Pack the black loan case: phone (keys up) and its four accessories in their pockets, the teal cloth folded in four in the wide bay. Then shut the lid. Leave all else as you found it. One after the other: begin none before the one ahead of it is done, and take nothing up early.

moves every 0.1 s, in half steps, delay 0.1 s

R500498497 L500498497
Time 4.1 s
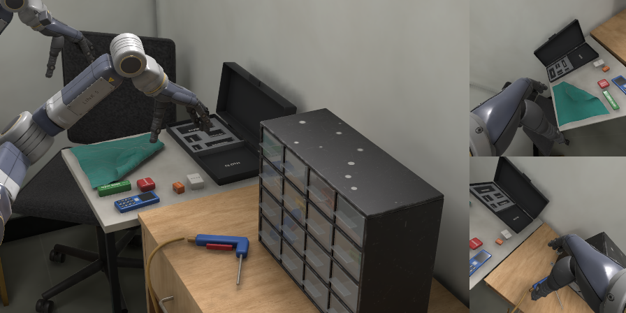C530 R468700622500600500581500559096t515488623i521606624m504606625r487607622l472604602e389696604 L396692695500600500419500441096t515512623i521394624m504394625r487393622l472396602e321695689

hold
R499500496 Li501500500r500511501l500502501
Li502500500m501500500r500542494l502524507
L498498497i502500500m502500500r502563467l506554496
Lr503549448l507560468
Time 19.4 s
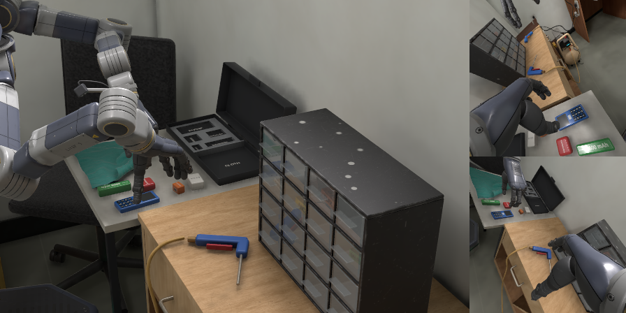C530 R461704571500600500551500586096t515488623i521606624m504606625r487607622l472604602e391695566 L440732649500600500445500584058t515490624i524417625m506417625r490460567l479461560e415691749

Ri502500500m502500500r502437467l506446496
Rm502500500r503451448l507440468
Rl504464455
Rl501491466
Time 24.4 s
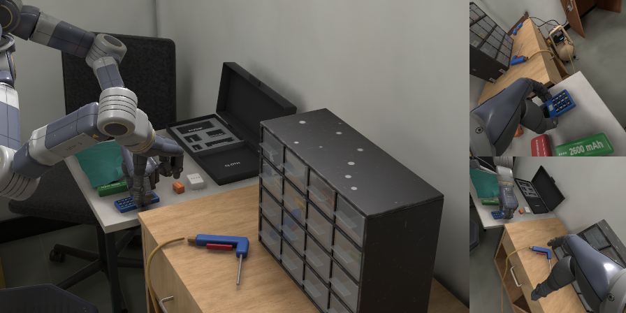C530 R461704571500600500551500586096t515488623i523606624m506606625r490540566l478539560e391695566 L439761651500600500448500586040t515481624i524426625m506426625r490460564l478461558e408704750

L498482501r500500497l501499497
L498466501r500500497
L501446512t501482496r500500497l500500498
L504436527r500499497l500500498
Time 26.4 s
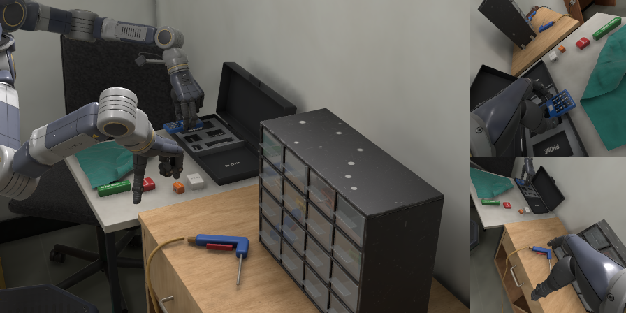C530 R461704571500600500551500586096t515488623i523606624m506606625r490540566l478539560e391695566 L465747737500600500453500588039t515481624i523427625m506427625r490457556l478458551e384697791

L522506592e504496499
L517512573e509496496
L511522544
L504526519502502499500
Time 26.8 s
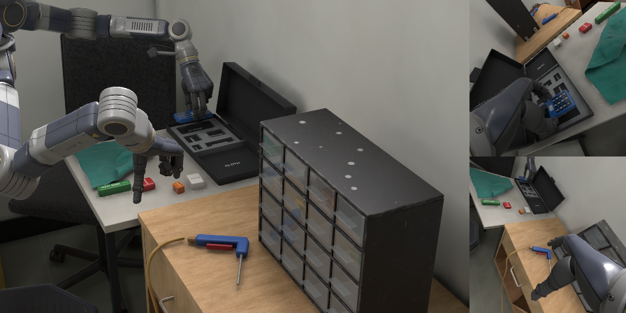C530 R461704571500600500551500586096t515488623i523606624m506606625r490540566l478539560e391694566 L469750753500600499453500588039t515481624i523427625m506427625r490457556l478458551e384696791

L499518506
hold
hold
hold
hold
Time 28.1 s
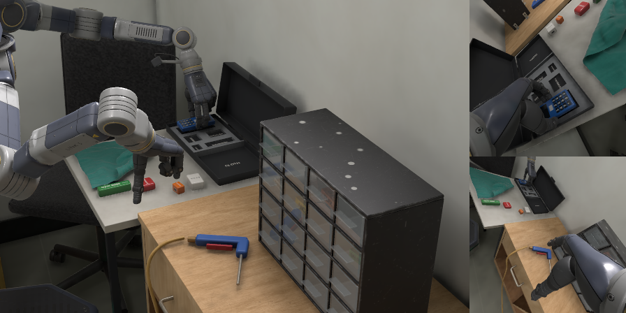C530 R461704571500600500551500586096t515488623i523606624m506606625r490540566l478539560e391695566 L471756753497599513454488588039t515481624i523427625m506427625r490457556l478458551e388695789

L494506499
L493502497
L496502498498500501500
L498504501498500504500
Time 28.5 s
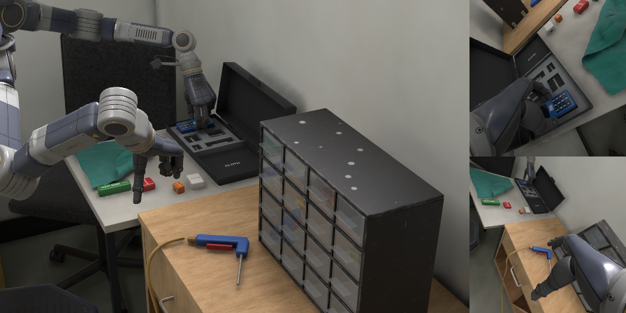C530 R461704571500600500551500586096t515488623i523606624m506606625r490540566l478539560e391695566 L470758753497599513454487588039t515481624i523427625m506427625r490457556l478458551e388696788

L500504500
L500500500498500501500t500486498i500506499m499507498
Lt500495500i500502500m500502500
L500496500t500501500i500499500m500499500
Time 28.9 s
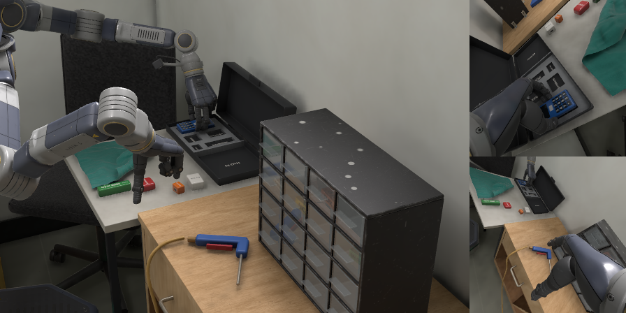C530 R461704571500600500551500586096t515488623i523606624m506606625r490540566l478539560e391695566 L470758753495599512454487588041t515482625i524427625m506427625r490457556l478458551e389696787

L499496498t500502500i500498500m500498500
Lt500502500i500496500m500497500
Lt500503500i500496500m500496500
Li500496500m500495500r500502503l501502502
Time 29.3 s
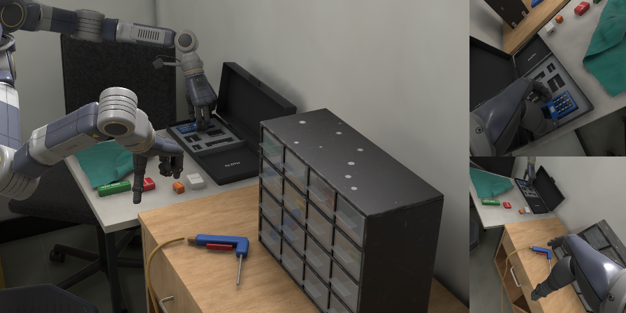C530 R461704571500600500551500586096t515488623i523606624m506606625r490540566l478539560e391695566 L471758752495599512454487588046t515485625i524424625m506424626r490457556l478458551e390696787

Li500497500r500504505l500501503
Lr500501505l500502505
L498496501r500500503
L498484501r500500502l500500502
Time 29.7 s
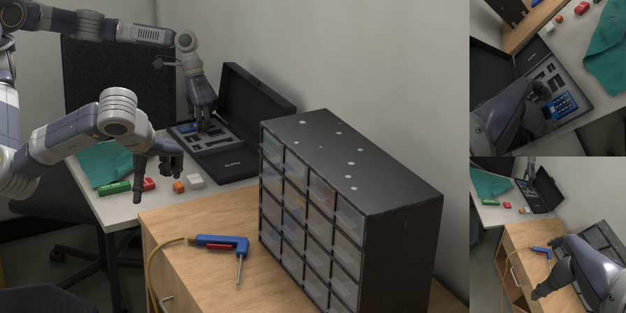C530 R461704571500600500551500586096t515488623i523606624m506606625r490540566l478539560e391695566 L471758752495599512454487588051t515486625i524420625m506420626r490459561l478460556e389696787

L497468500r500500502l501500502e503480508
L496448498500496500500r500500502
L498436490500492500500t500499500m500501500r500500504l501501503
L500450468499482498500t500494499i500503500m500503499r500500502l500500501
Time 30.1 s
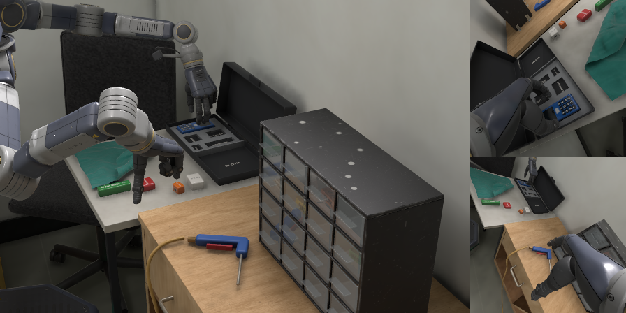C530 R461704571500600500551500586096t515488623i523606624m506606625r490540566l478539560e391695566 L471748751494599511452487587052t515487625i524420625m506420626r490459564l479461558e389691790

L501474446498472497500t500499500i500501500m500501500r500500502l500500501
L501492436498466497500e503494500
L502500433498464497500
L501502431499462496500
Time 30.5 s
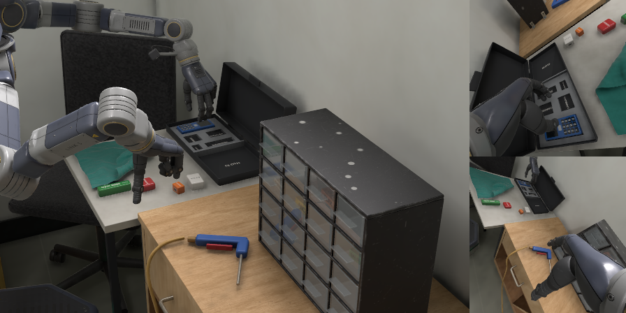C530 R461704571500600500551500586096t515488623i523606624m506606625r490540566l478539560e391695566 L471745740494599509435489575049t515485625i524421625m506421626r490459566l479461559e389690790

L501502431499462496500
L502500433498464497500
L502500433498464497500e531494474
L501502431498462497500e533494470
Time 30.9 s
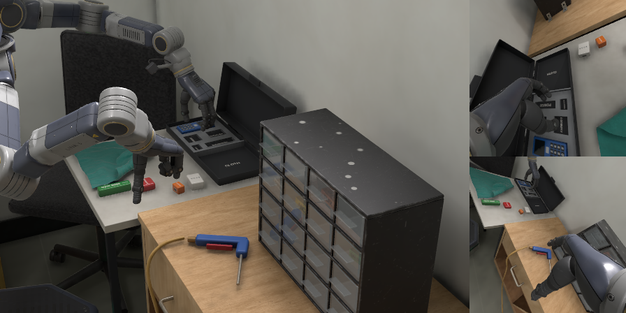C530 R461704571500600500551500586096t515488623i523606624m506606625r490540566l478539560e391694566 L472745723495600507415492552049t515485625i524421625m506421626r490459566l479461559e395689786

L499500432498462497500e535498463
L499502432498462497500e538502457
L502502433497462495500
L502502433498462497500
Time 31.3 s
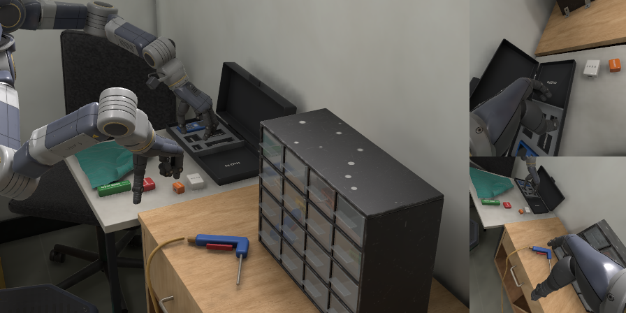C530 R461704571500600500551500586096t515488623i523606624m506606625r490540566l478539560e391695566 L473746707496600504404495526049t515485625i524421625m506421626r490459566l479461559e403689777

L500500434498462497500
L500500434498464497500
L499502432499464496500e537502423
L501502431499462496500e535496417
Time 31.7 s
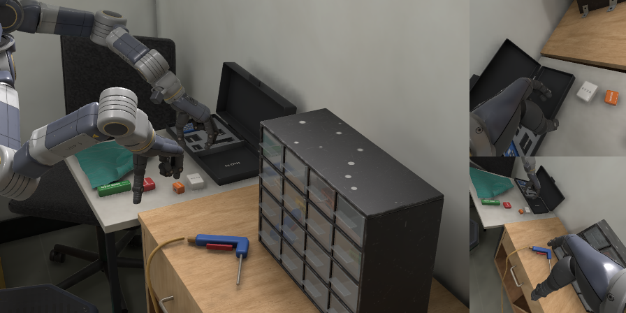C530 R461704571500600500551500586096t515488623i523606624m506606625r490540566l479539560e391695566 L473746694497600502400497502049t515485625i524421625m506421626r490459566l479461559e409691766

L502500433498464497500
L500500437498466497500
L500502444498468497500
L499500460499476498500
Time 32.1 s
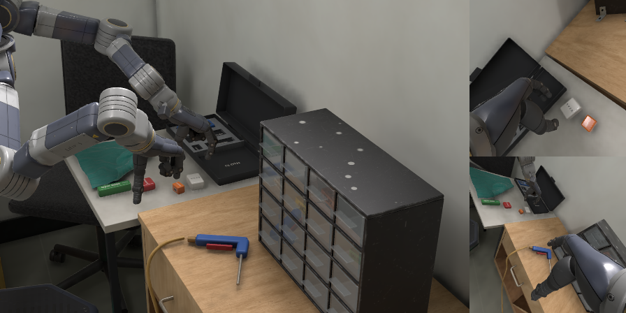C530 R461704571500600500551500586096t515488623i523606624m506606625r490540566l478539560e391695566 L474747678499600500404499473049t515485625i524421625m506421626r490459566l479461559e415691743

L497500475500486497500
L499498488500494497500
hold
hold
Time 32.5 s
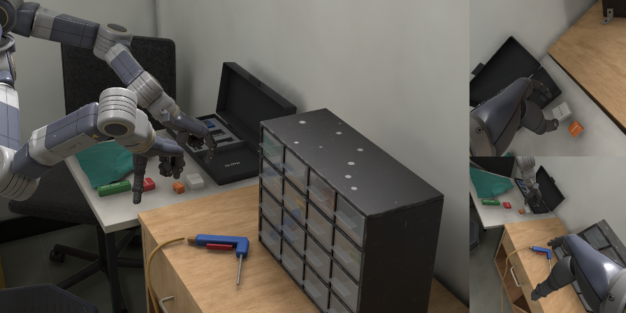C530 R461704571500600500551500586096t515488623i523606624m506606625r490540566l478539560e391695566 L474747674500600501406501466049t515485625i524421625m506421626r490459566l479461559e416691738

hold
L497510500498498501500
L498520497
L499530496500498500500
L500534497e497508485
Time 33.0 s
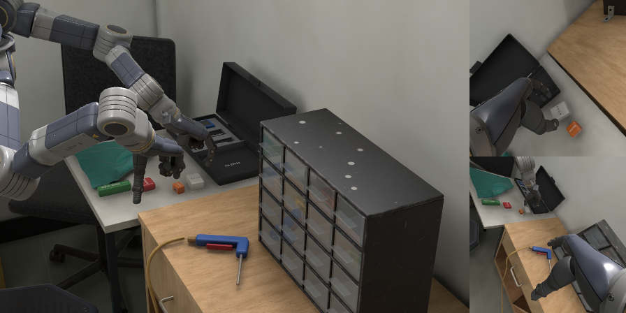C530 R461704571500600500551500586096t515488623i523606624m506606625r490540566l478539560e391695566 L474749674500600500406500465049t515485625i524421625m506421626r490459566l479461559e415692737

L499532498e498508490
L497528502t500496500i500504500m500505500e497510492
L497524502t500495500i500505500
L498520501499498498500i500505500m500506500
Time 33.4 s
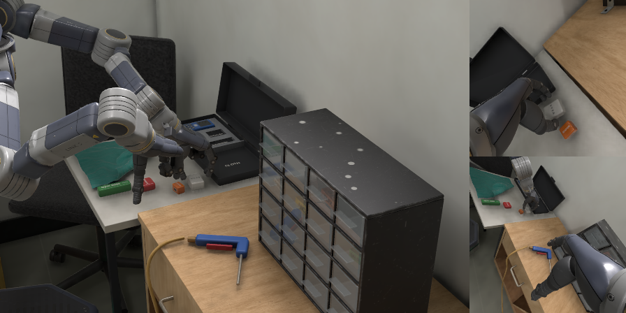C530 R461704571500600500551500586096t515488623i523606624m506606625r490540566l479539560e391695566 L474757673500600500406500465048t515485625i524422625m506422626r490459566l479461559e415694735

Lt500496500i500505500m500506500
L496502501500500500500t500496500i500505500m500506500
Lt500495500i500505500m500506500
L498498501t500495500i500505500m500506500
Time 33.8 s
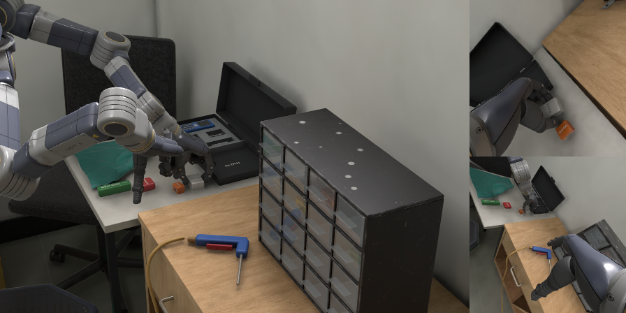C530 R461704571500600500551500586096t515488623i523606624m506606625r490540566l478539560e391695566 L474760673500600500407500464034t515479625i524430625m506431626r490459566l479461559e414696734

Lt500500499i500505500m500500499
Lt500492498i500502499m500503498r500500499
Lt501485497i499504499m500506498r500500497l500500498
Lt502480495i499507498m500509497l501500497
